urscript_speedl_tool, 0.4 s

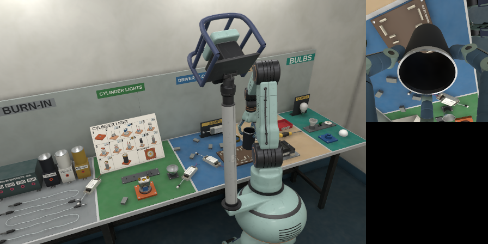R 352 864 1362, 1 100 0, -52 1 -85, 66, tips 0 -40 146, 36 21 146, -36 21 147. Base. Camera 1082, -3 49 87, 100 5 0

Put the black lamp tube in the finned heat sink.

speedl(in_tool([-0.150, 0.188, -0.021, 0.00, -0.01, -0.65]), a=5)
rq_move(163)
set_thumb([0.000, 0.000, 0.000])
set_index([0.000, 0.000, 0.000])
set_middle([0.000, 0.000, 0.000])
set_base([0.000, 0.000, 0.000])
